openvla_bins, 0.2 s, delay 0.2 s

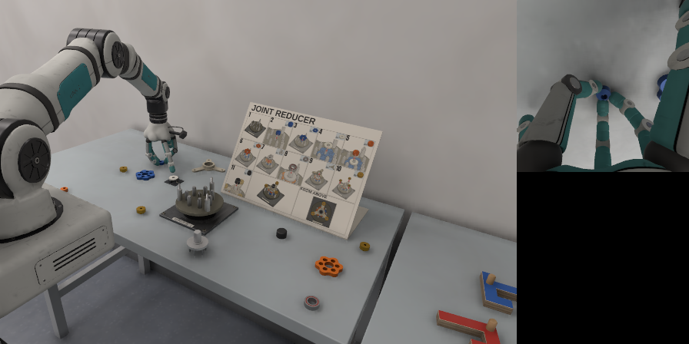R -352 -41 1311, -5 90 43, -97 6 -24, 16, tips 0 -15 146, 111 -36 131, 10 14 146, -10 13 145, -111 -36 131. Base. Camera 565, 5 -90 -43

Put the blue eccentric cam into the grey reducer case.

128 121 125 128 128 128 1 128 128 128 125 129 130 128 128 128 128 128 128 131 129 130 128 128 128
